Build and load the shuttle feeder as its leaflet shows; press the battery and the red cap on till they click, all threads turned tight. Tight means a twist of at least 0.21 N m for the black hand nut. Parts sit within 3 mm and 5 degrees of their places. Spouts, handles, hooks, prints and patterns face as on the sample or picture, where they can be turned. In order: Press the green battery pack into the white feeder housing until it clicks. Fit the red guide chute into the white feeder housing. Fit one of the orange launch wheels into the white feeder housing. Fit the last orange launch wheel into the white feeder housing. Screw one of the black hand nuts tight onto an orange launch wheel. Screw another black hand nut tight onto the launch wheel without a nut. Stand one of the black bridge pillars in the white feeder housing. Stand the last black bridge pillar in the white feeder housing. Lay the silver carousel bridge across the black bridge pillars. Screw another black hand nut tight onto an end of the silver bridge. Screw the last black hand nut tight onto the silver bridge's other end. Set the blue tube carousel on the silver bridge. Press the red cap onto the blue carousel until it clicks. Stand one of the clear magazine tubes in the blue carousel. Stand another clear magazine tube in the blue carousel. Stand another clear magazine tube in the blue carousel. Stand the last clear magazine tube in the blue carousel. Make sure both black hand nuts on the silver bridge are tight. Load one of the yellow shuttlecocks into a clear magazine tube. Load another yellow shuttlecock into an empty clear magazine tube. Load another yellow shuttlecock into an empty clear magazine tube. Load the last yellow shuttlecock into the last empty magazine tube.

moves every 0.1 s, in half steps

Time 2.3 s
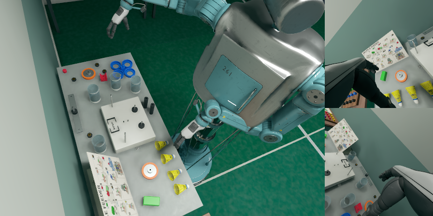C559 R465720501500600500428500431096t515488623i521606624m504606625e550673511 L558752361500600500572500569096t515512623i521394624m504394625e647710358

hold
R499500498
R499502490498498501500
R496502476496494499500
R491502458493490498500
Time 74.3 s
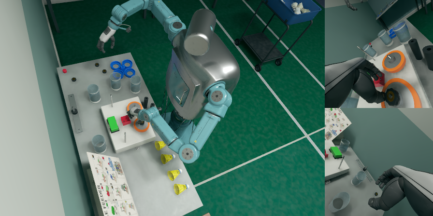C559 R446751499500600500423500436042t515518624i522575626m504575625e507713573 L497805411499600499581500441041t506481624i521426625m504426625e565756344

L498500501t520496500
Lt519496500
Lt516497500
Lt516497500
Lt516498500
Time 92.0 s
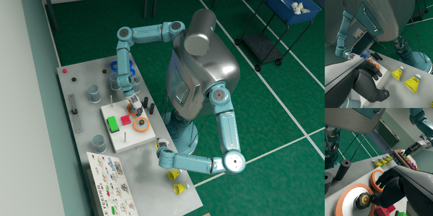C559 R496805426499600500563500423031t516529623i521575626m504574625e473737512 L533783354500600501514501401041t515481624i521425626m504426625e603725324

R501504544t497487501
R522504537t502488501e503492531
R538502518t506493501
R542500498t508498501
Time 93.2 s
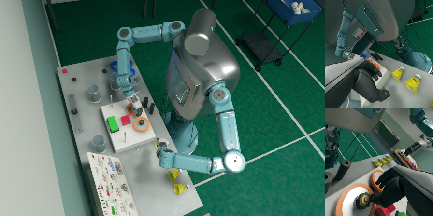C559 R496805426499600500563500423030t517530623i521575626m504574625e473737512 L533783354500600501514501401041t515481624i521425626m504426625e603725324

R502504546t496486501
R522504539t502487501e501492532
R536502519t506492501
R541500496t508497501
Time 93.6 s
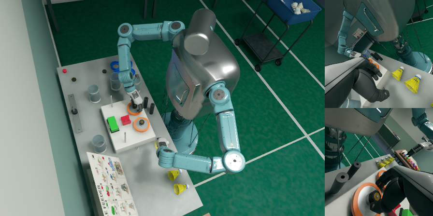C559 R498806434499600500564500423048t508511624i521575626m504574625e474736519 L533783354500600500514500401041t515481624i521425626m504426625e603725324

R534500475t508502501
R521500465t507507501
R509500471t503511500
Rt498512500
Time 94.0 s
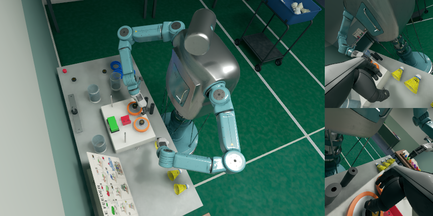C559 R503806430500600500563500423049t521511625i521575626m504574625e473737513 L533782354500600500514500401041t515481624i521425626m504426625e603725324

Rt496510499
Rt494507499
Rt494504499
Rt494501500
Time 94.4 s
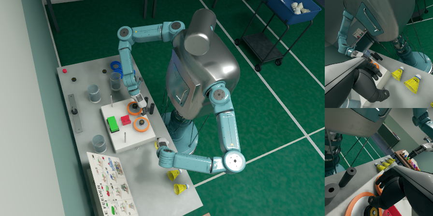C559 R503806429500600500563500423038t518522624i521575626m504574625e473737513 L533782354500600500514500401041t515481624i521425626m504426625e603725324

R493500498t495498500
R489500500t496497500
R487500498t496495500
R483502495t496493501
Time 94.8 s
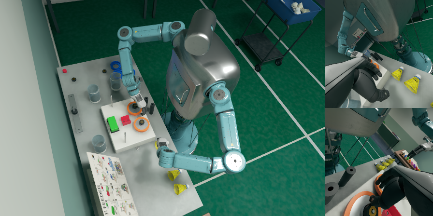C559 R502805429500600500563500423035t516525623i521575626m504574625e473737513 L533782354500600500514500401041t515481624i521425626m504426625e603725324

R485502493500500500500t495490501
R484502491t494488501
R483504493t494486501
R480504499t494485501
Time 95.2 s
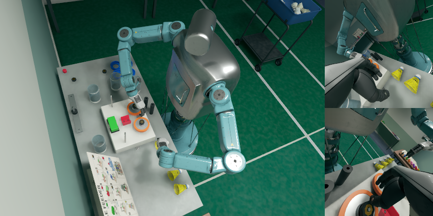C559 R500805426500600500563500423034t515525623i521575626m504574625e473737511 L534783354500600500514500401041t515481624i521425626m504426625e603725324

R482504504t495483501
R481506507t497482501
R481506507t498480501
R481506511t499478501
